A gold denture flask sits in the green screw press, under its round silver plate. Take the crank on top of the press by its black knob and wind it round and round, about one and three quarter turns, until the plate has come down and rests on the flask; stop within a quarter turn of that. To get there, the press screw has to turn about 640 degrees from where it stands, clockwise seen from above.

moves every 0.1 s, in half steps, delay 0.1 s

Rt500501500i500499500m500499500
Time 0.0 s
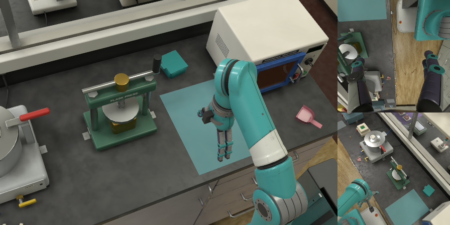C557 R556716376500600500540500409106t500437622i510562623m490562623e584694328

R498502512506482507500t500509500i500491500m500491500
R491504529514454514500t500512500i500488500m500488500
R487506546526426521500t500511500i500489500m500489500
R483510562538408525500t500508499i500490499m500490499
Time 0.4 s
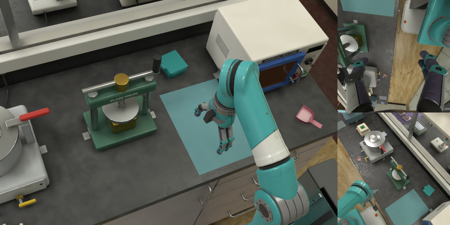C557 R555717380493600506559509420092t500446623i510552624m490552624e584694327

R479512573550400525500t500507499i500489499m500489499
R479514580562402523500t500506500i500489500m500489500
R477518583572408518500t500506500i500490500m500490500
R477522585577416516500t500507500i500495500m500495500
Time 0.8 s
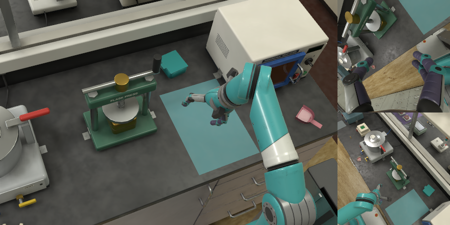C557 R549720398462588530591541495070t500455622i510539623m490539623e588694322

R475524583580428515500t500508500i500496500m500496500
R479526580579442512500t500501500i500499500m500499500
R481526574573456510500t500506500i500491499m500491499
R483526568567466510500t500501500i500499500m500499500
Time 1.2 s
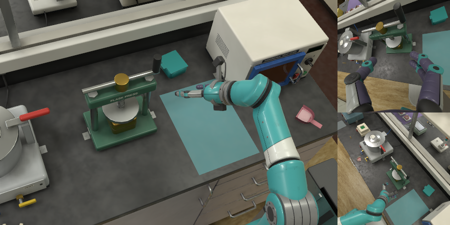C557 R544724413440565546578536551061t500460622i510536623m490536623e588694322

R483526564560476512500t500504500
R484526560555482512500t500508499i500496500m500496500
R485526556551488513500t500502500i500501500m500501500
R487524553544492512500
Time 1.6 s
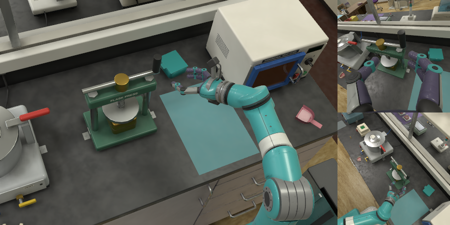C557 R541729427427538556565515575051t500466622i510532623m490532623e588694329

R488520544536494511500
R491516535528496511500i500502500m500502500
R494512521519500507500
R498506510
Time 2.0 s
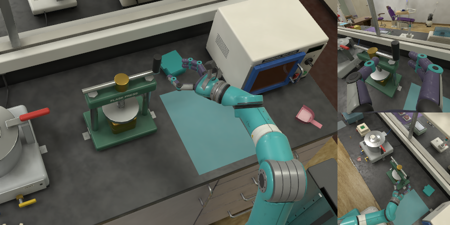C557 R538733436422518560561501579055t500465622i510534623m490534623e587697341

hold
hold
R497500501t500501500i500499500m500499500
R483506511t500505500i500495500m500495500
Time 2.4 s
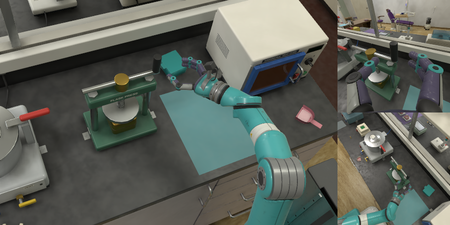C557 R538733436422517561562500579055t500465622i510534623m490534623e587697341

R468512522500498500500
R455518534t500505500i500495500m500495500
R445520544t500505500i500495500m500495500
R438518545t500505500i500495500m500495500
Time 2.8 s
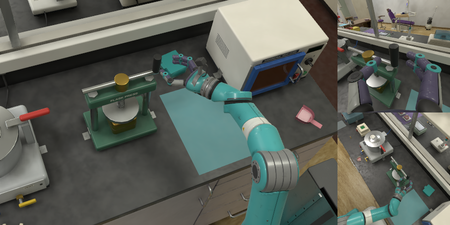C557 R531736442422518560561500579045t500470622i510530623m490530623e585699347

R438514545t500505500i500495500m500495500
R445512539502498501500t500505500i500495500m500495500
R454510532t500505500i500495500m500495500
R470506523500500500500t500506500i500495500m500495500
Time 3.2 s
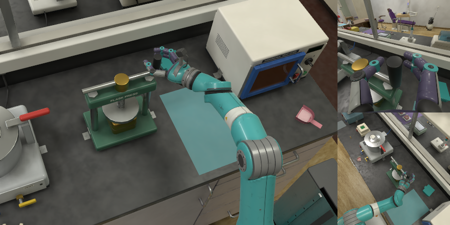C557 R518739452421517559560500580033t500476622i510523623m490523623e578706358

R480502514t500506500i500495500m500495500
R491500507t500506500i500495500m500495500
R497500503t500506500i500495500m500495500
Rt500506500i500495500m500495500
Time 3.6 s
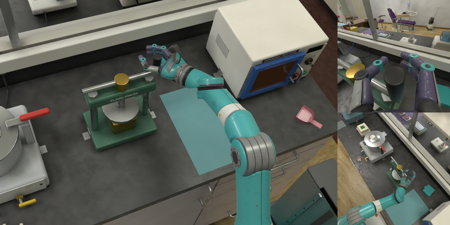C557 R515739454421518559560500580021t500483622i510518623m490518623e577708360

Rt500506500i500495500m500495500
Rt500506500i500495500m500495500
R501500496t500506500i500495500m500495500
R506502485500498500500t500506500i500495500m500495500
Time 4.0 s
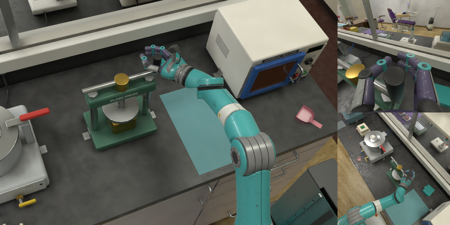C557 R515740454421517559560500580009t500490622i510513623m490513623e577708360

R509502469500496500500t500506500i500495500m500495500
R513500449499494497500i500495500m500495500
R508500433497492497500i500495500m500495500
R496500413497488497500t500503499i500498499m500496499
